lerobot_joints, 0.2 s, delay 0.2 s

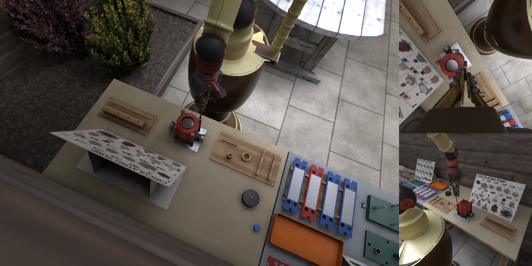R joints -1 -14 33 123 1 38 121, 382 10 1028, 1 1 -100, -86 51 0, 4. Torso joints 257. Base. Camera 827 124 1756, -41 -9 -91, -39 92 8
{"j1.pos": -1.1, "j2.pos": -14.2, "j3.pos": 32.9, "j4.pos": 122.6, "j5.pos": 0.8, "j6.pos": 37.9, "j7.pos": 121.3, "grip.pos": 3, "t1.pos": 257.2, "forward.pos": 0.0, "left.pos": 0.0, "turn_left.pos": 0.0}

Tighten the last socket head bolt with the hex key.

{"j1.pos": -0.6, "j2.pos": -13.4, "j3.pos": 33.1, "j4.pos": 121.6, "j5.pos": 1.5, "j6.pos": 38.5, "j7.pos": 65.3, "grip.pos": 0, "t1.pos": 257.3, "forward.pos": 0.2, "left.pos": 0.1, "turn_left.pos": 0.0}
